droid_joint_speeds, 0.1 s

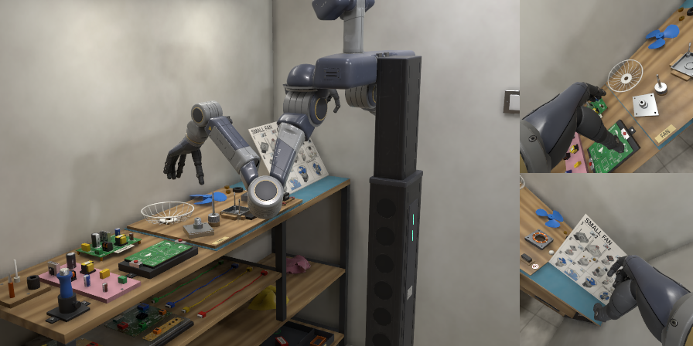R joints 97 66 -40 116 83 -106 -2, 324 -418 1155, 1 -3 -100, 99 10 0, 40, tips 15 7 121, 15 82 116, 6 44 74, -10 40 67, -22 39 60. L joints 85 48 -60 118 59 -92 -3, 410 337 1040, 0 0 -100, -98 21 0, 96, tips 15 12 123, 21 -106 124, 4 -106 125, -13 -107 122, -28 -104 102. Torso joints 636. Base. Camera -680 1646 1476, 52 -82 -24, -84 -53 -2

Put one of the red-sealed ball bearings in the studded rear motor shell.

[0.03, -0.55, -0.47, 0.62, -0.43, 0.20, -0.10, 0.71, -0.010, 0.011, -0.007, 0.001, -0.040, -0.008, 0.000, 0.000, 0.000, 0.000, 0.000, 0.000, 0.000, 0.000, 0.000, 0.00, 0.00, 0.00, 0.00, 0.00, 0.00, 0.00, 0.00, 0.000, 0.000, 0.000, 0.000, 0.000, 0.000, 0.000, 0.000, 0.000, 0.000, 0.000, 0.000, 0.000, 0.000, 0.000, 0.000, 0.000, 0.000, 0.00]
